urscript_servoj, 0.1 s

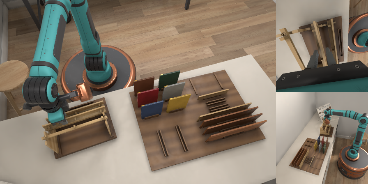R joints 29 -3 101 0 82 -111, 560 -275 155, 0 0 -100, -99 14 0, 26. Base. Camera 998 -154 930, -45 23 -86, 47 88 -1
servoj([0.5029, -0.0445, 1.7622, -0.0015, 1.4232, -1.9315])
rq_move(195)
set_base([0.000, 0.000, 0.0000])

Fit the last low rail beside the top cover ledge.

servoj([0.4516, -0.0498, 1.6857, -0.0016, 1.5054, -1.8805])
set_base([0.000, 0.000, -0.0001])
